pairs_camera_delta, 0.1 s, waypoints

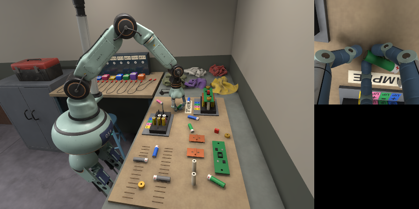R 127 24 1097, 10 86 50, 56 -46 69, 19, tips 0 -17 146, 16 8 146, -16 9 146. Base. Camera 1455, -9 -86 -50

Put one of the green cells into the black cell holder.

position x=-1 y=-11 z=-1 grip=-4 thumb thumb_x=+0 thumb_y=+1 thumb_z=+0 index index_x=-2 index_y=-1 index_z=-1 middle middle_x=+2 middle_y=-1 middle_z=-1 | base forward=-1 left=+0 turn_left=+0.0
